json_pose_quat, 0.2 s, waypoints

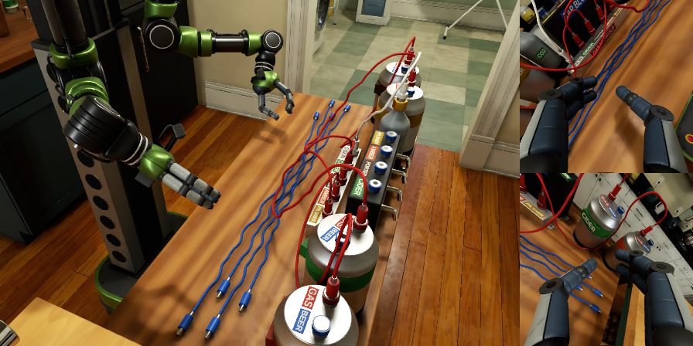R 451 -336 240, 89 5 -45, 36 -66 66, 26, tips 0 -22 145, 12 21 146, -12 21 147. L 381 224 104, 70 -52 -49, -71 -49 -50, 26, tips 0 22 146, 12 -21 146, -12 -21 147. Base. Camera 760 -804 747, -31 71 -63, 92 40 0
{"right": {"position": [0.451, -0.336, 0.240], "rotation": [0.198, 0.771, 0.360, 0.487], "gripper": 0.026, "thumb": [0.000, -0.022, 0.145], "index": [0.012, 0.021, 0.146], "middle": [-0.012, 0.021, 0.147]}, "left": {"position": [0.381, 0.224, 0.104], "rotation": [0.008, 0.700, -0.504, 0.506], "gripper": 0.026, "thumb": [0.000, 0.022, 0.146], "index": [0.012, -0.021, 0.146], "middle": [-0.012, -0.021, 0.147]}, "base": [0.000, 0.000, 0.000]}

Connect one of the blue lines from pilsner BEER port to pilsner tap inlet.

{"right": {"position": [0.418, -0.393, 0.187], "rotation": [0.208, 0.762, 0.488, 0.371]}, "left": {"position": [0.366, 0.301, 0.095], "rotation": [-0.061, 0.710, -0.585, 0.388], "index": [0.012, -0.021, 0.147]}}
